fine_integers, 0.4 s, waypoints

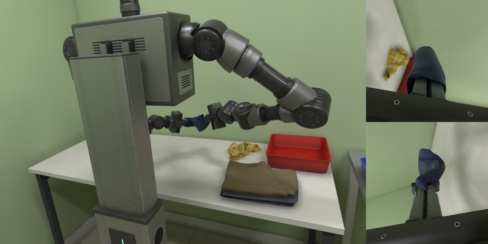R 385 -130 281, 63 69 -36, -24 -26 -93, 4. L 529 12 211, 76 -62 -22, 9 -23 97, 4. Base. Camera -715 -499 636, 87 39 -30, 39 -92 -8
38497,-13036,28067,-18348,7139,-4942,407,52897,1155,21130,17117,6938,7146,405,0,0,0

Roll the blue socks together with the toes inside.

37541,-11585,22527,-17764,6985,-5122,187,52814,1121,21954,16126,8580,5143,0,6,0,0
